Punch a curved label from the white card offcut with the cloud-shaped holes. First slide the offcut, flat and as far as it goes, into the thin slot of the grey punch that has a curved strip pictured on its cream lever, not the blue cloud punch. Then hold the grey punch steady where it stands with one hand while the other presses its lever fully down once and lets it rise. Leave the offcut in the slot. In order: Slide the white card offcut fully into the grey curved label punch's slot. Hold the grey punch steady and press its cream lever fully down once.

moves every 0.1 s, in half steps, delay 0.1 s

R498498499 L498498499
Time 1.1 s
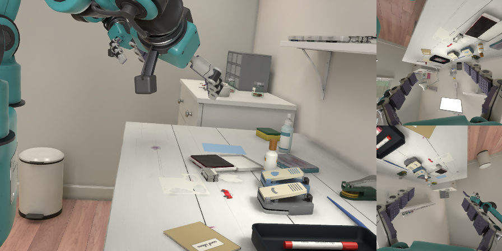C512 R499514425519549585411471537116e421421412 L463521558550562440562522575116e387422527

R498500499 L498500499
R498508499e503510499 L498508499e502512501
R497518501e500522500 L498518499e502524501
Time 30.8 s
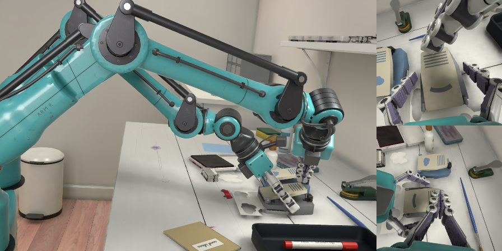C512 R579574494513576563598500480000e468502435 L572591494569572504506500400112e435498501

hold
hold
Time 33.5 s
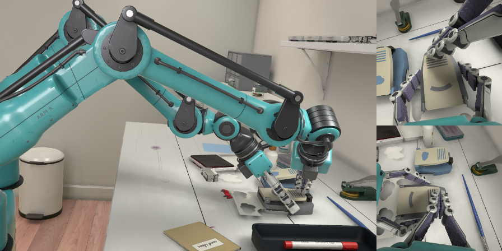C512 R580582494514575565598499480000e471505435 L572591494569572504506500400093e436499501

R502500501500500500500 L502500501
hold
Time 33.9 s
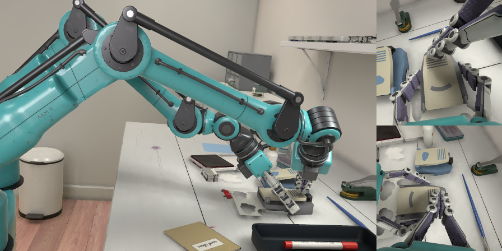C512 R580581494514574566598500480000e471505434 L572591494569572504506500400093e436498501

hold
R502508501
R501502503496500500500
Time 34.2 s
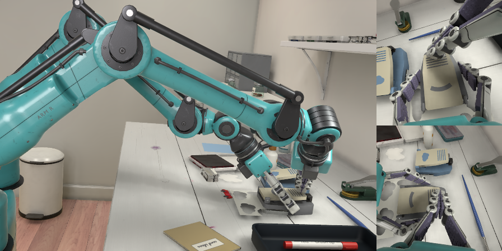C512 R580581494514574566598500480000e471505434 L572591494569572504506500400093e436498501

R501492503493500501500
R501482503
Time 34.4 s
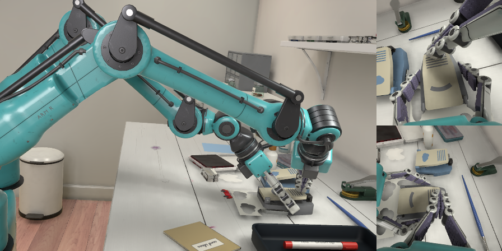C512 R579581494514574566598500480000e471504434 L572591494569572504506500400093e436498501

R498470499493500501500
R495462493493500501510 L499500502500500500522
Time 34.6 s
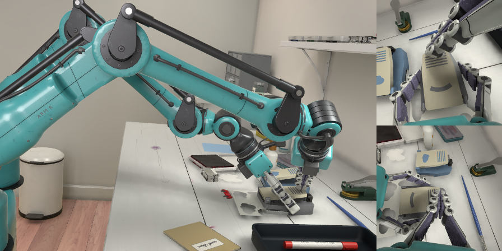C512 R579579494513575565598500480000e470504435 L572591494569572504506500400093e436498500

R487460477493500501513
R478454461497500501524
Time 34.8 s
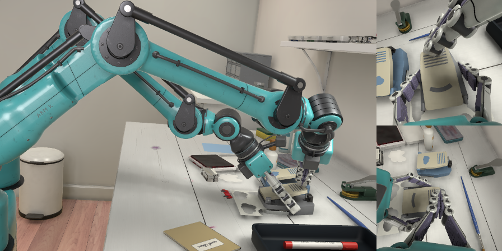C512 R579576493513576563598500480000e469503435 L572591494570571504506500400093e436498500

R468452446
R465452438500500500519
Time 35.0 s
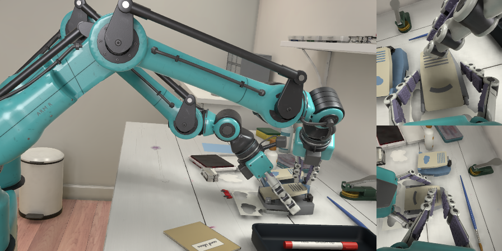C512 R578573491513577562598500480015e467500434 L572592494570572504506500400113e436498501

R466454436 L498496499
R467456439500500500520
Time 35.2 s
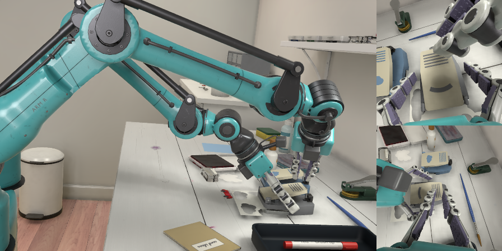C512 R576569486513577562598500480026e464497431 L572592494570572504506500400115e436498500

R468456437
R465456438500500500511 L497496501
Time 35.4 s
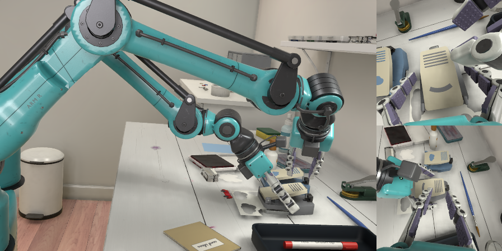C512 R574567482513577562598500480037e461494429 L572592494570572504506500400115e436498500

R467456439 L495492502
R469460444500498500503 L490484501
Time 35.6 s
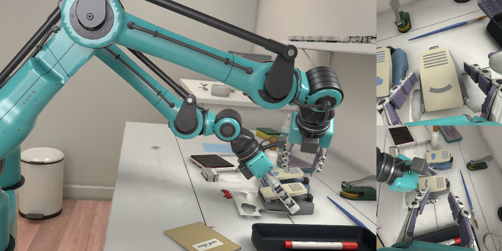C512 R571563475513577562598500479056e458492427 L572592494569572504506500400115e436498500

R474468455 L486474501
R481476467 L479462500
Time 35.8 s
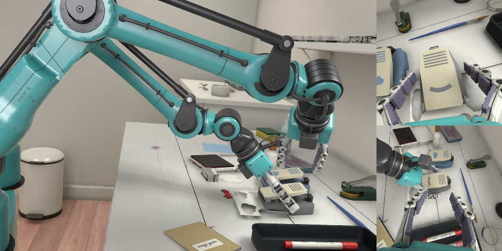C512 R569559471513577562598500480059e455489425 L572591494569572504506500400115e435498500

R487484482 L475452500
L472446501
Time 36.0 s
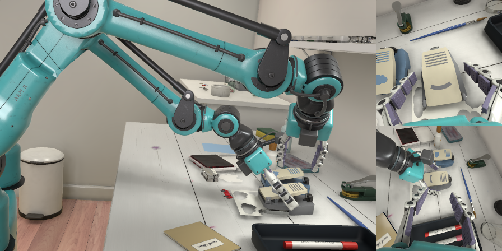C512 R567558467513577562598500480059e453488424 L571589494569572504506500400115e433496501

L468436505
L463430510
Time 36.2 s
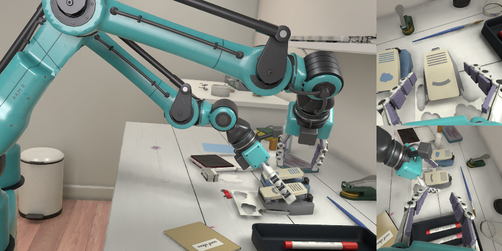C512 R566557466513577562598500480059e453488424 L569585494569572504506500400115e431494501

L458420514
L457416518
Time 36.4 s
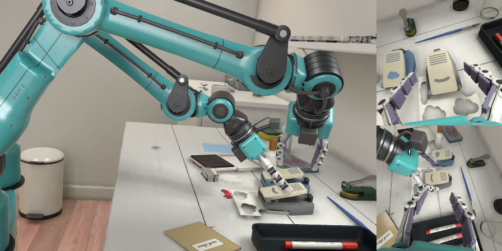C512 R566557466512577562598500480059e453488424 L566580494569572504506500400115e427491501

L457414518
L458420518
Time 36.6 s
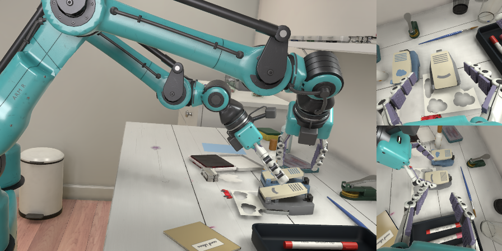C512 R566557466512577562598500480059e453488424 L563573496569572504506500400115e422487502

L466434513500500500500
L474452511
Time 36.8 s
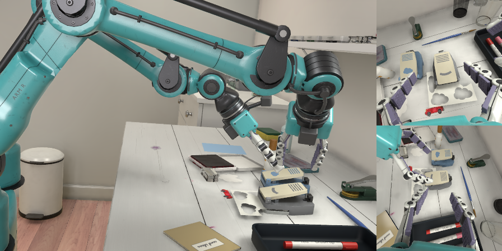C512 R566557466512577562598500480059e453488424 L559567497569572504506500400115e416484503

L486470506
hold
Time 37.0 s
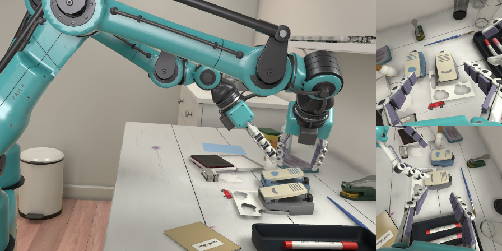C512 R566557466512577562598500480059e453488424 L557562498569572504506500400115e413482503

L496492503
hold
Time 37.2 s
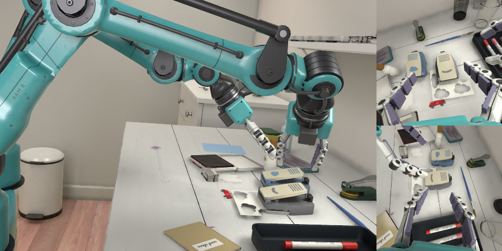C512 R566557466512577562598500480059e453488424 L556561498569572504506500400115e412482503

R497496501
hold
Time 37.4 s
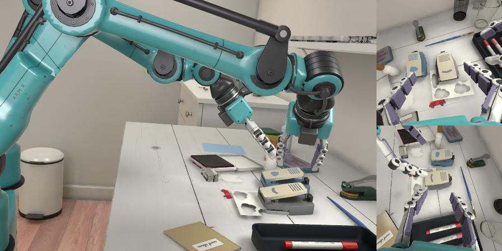C512 R566557466512577562598500480059e453488424 L556560498569572504506500400115e412482504

hold
hold
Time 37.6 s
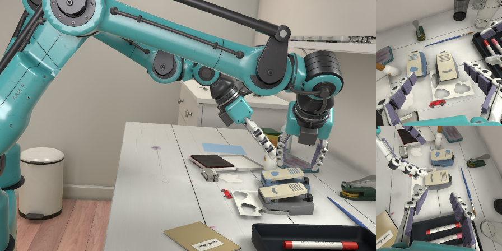C512 R566557466512577562598500480059e453488424 L556560498569572504506500400115e412482504

hold
hold
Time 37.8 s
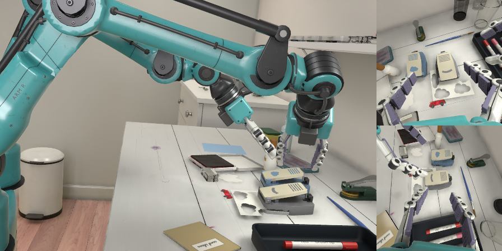C512 R566557466512577562598500480059e453488424 L556560498569572504506500400115e412482504

hold
hold
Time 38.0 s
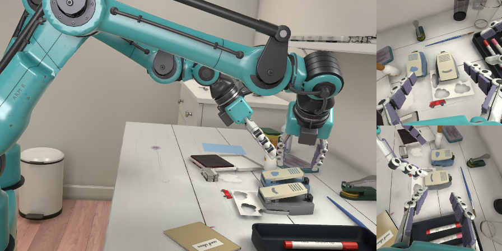C512 R566557466512577562598500480059e453488424 L556560498569572504506500400115e412482504

done
